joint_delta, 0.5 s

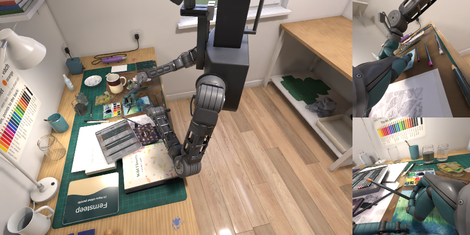R joints 35 29 -52 82 80 -40 15, 560 -12 764, -26 66 -70, 93 36 -1, 0, tips 18 37 106, 19 54 108, 6 45 62, -10 44 56. L joints 8 29 -48 114 14 -46 14, 424 -4 726, 19 -18 -97, -71 66 -26, 21, tips 55 -104 75, 23 -133 108, 4 -146 109, -15 -135 107. Torso joints 370. Base. Camera 23 804 1678, 18 -64 -75, -98 -22 -5

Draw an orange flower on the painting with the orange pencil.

R497503500507497501505500t501514493i504484487m500499501r500500500 L506498494492508472498485t500500500i500511508m500502502r500503503
